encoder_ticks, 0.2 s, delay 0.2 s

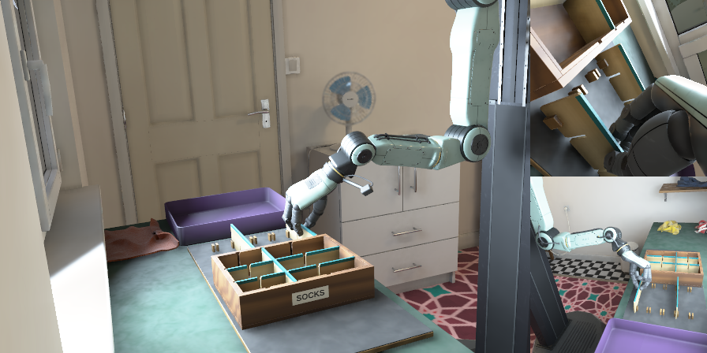R joints -2 -5 105 -23 -61 -4, 561 -62 70, 5 -42 -90, 100 4 4, 0, tips 20 45 148, 30 64 149, 8 64 149, -13 48 76. Torso joints 729. Base. Camera 1030 1131 525, -29 -93 -23, -95 32 -7
2024,1995,3246,1789,1358,1998,0,20,45,148,30,64,149,8,64,149,-13,48,76,729,0,0,2048

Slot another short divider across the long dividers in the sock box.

2023,2000,3290,1798,1314,1978,0,21,56,144,29,58,147,8,59,147,-13,49,72,729,0,0,2048
